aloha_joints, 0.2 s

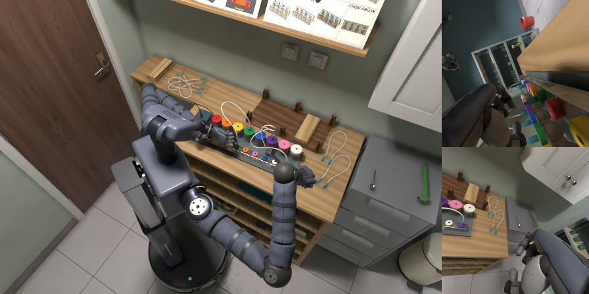R joints 103 74 -57 120 90 -101 44, 425 -326 1226, 0 0 -100, 100 1 0, 15, tips 17 26 106, 17 68 107, 6 44 74, -10 41 66, -21 39 59. L joints 52 75 -84 140 -18 -22 7, 450 141 977, 93 -11 -35, 11 99 -2, 15, tips 17 -26 106, 17 -68 108, 6 -43 73, -10 -39 64, -21 -38 57. Torso joints 696. Base. Camera -63 -646 2204, 27 51 -81, 86 -50 -3
[0.902, 1.302, -1.463, 2.436, -0.315, -0.382, 0.120, 0.15, 0.017, -0.026, 0.106, 0.017, -0.068, 0.108, 0.006, -0.043, 0.073, -0.010, -0.039, 0.064, -0.021, -0.038, 0.057, 1.802, 1.295, -0.998, 2.092, 1.565, -1.767, 0.763, 0.16, 0.017, 0.026, 0.106, 0.017, 0.068, 0.107, 0.006, 0.044, 0.074, -0.010, 0.041, 0.066, -0.021, 0.039, 0.059, 0.696, 0.000, 0.000, 0.000]

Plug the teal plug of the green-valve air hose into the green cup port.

[1.234, 1.234, -1.621, 2.364, 0.172, -0.421, -0.081, 0.16, 0.017, -0.026, 0.106, 0.016, -0.068, 0.108, 0.006, -0.044, 0.074, -0.010, -0.040, 0.065, -0.021, -0.039, 0.058, 1.802, 1.295, -0.998, 2.091, 1.565, -1.768, 0.762, 0.16, 0.017, 0.026, 0.106, 0.017, 0.068, 0.107, 0.006, 0.043, 0.073, -0.010, 0.040, 0.065, -0.022, 0.039, 0.058, 0.696, 0.000, 0.000, 0.000]
